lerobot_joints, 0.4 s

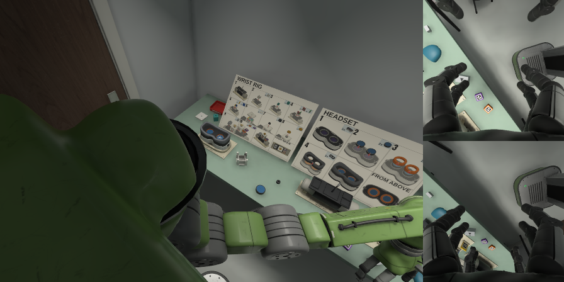R joints 10 -26 88 48 124 142 -47, 466 -265 154, 0 0 -100, -95 33 0, 99, tips 18 -58 147, 18 58 147, -18 58 147, -18 -58 147. L joints -31 17 52 33 61 -121 57, 506 -151 140, -11 -32 -94, -95 32 0, 96, tips 18 56 146, 18 -56 147, -18 -56 147, -18 56 147. Torso joints 749. Base. Head 55 49. Camera 78 63 793, 38 54 -75, 82 -57 0
{"right_j1.pos": 10.0, "right_j2.pos": -26.0, "right_j3.pos": 87.7, "right_j4.pos": 48.3, "right_j5.pos": 124.5, "right_j6.pos": 142.3, "right_j7.pos": -46.7, "right_grip.pos": 79, "right_thumb_x.pos": 18.4, "right_thumb_y.pos": -57.8, "right_thumb_z.pos": 146.5, "right_index_x.pos": 18.4, "right_index_y.pos": 57.6, "right_index_z.pos": 146.9, "right_middle_x.pos": -18.4, "right_middle_y.pos": 57.6, "right_middle_z.pos": 146.9, "right_ring_x.pos": -18.4, "right_ring_y.pos": -57.6, "right_ring_z.pos": 146.9, "left_j1.pos": -30.7, "left_j2.pos": 17.2, "left_j3.pos": 51.6, "left_j4.pos": 33.5, "left_j5.pos": 60.9, "left_j6.pos": -120.8, "left_j7.pos": 56.7, "left_grip.pos": 76, "left_thumb_x.pos": 18.4, "left_thumb_y.pos": 56.1, "left_thumb_z.pos": 146.3, "left_index_x.pos": 18.4, "left_index_y.pos": -55.6, "left_index_z.pos": 146.8, "left_middle_x.pos": -18.4, "left_middle_y.pos": -55.6, "left_middle_z.pos": 146.8, "left_ring_x.pos": -18.4, "left_ring_y.pos": 55.6, "left_ring_z.pos": 146.8, "t1.pos": 749.3, "forward.pos": 0.0, "left.pos": 0.0, "turn_left.pos": 0.0, "pan.pos": 55.1, "tilt.pos": 48.8}

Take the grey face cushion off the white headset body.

{"right_j1.pos": 9.2, "right_j2.pos": -25.9, "right_j3.pos": 87.8, "right_j4.pos": 48.2, "right_j5.pos": 124.0, "right_j6.pos": 142.5, "right_j7.pos": -46.1, "right_grip.pos": 79, "right_thumb_x.pos": 18.4, "right_thumb_y.pos": -57.9, "right_thumb_z.pos": 146.5, "right_index_x.pos": 18.4, "right_index_y.pos": 58.0, "right_index_z.pos": 146.9, "right_middle_x.pos": -18.4, "right_middle_y.pos": 58.0, "right_middle_z.pos": 146.9, "right_ring_x.pos": -18.4, "right_ring_y.pos": -57.9, "right_ring_z.pos": 146.9, "left_j1.pos": -30.1, "left_j2.pos": 16.7, "left_j3.pos": 52.0, "left_j4.pos": 33.8, "left_j5.pos": 61.3, "left_j6.pos": -121.0, "left_j7.pos": 56.4, "left_grip.pos": 76, "left_thumb_x.pos": 18.4, "left_thumb_y.pos": 56.2, "left_thumb_z.pos": 146.3, "left_index_x.pos": 18.4, "left_index_y.pos": -56.0, "left_index_z.pos": 146.8, "left_middle_x.pos": -18.4, "left_middle_y.pos": -56.0, "left_middle_z.pos": 146.8, "left_ring_x.pos": -18.4, "left_ring_y.pos": 55.9, "left_ring_z.pos": 146.8, "t1.pos": 749.3, "forward.pos": 4.5, "left.pos": 19.7, "turn_left.pos": 1.6, "pan.pos": 55.1, "tilt.pos": 48.8}
